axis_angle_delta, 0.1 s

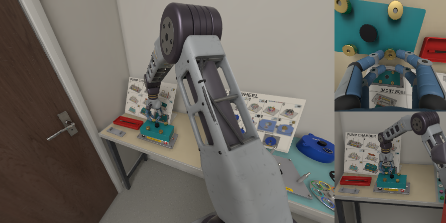R 893 52 100, 0 0 -100, 53 84 0, 23, tips 18 -19 147, 18 20 147, -18 19 146, -18 -19 146. Base. Head -18 33. Camera 297 162 541, 80 -26 -54, -31 -95 0

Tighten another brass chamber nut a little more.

position: 0.2 0.3 0.0; rotation: 0.00 0.00 1.00 12.3; gripper: 0.6; thumb: 0.0 0.8 -0.4; index: 0.0 -1.2 -0.5; middle: 0.0 -1.0 -0.4; ring: 0.0 1.0 -0.4
base: 0.0 0.0 0.0
head: 0.1 0.0
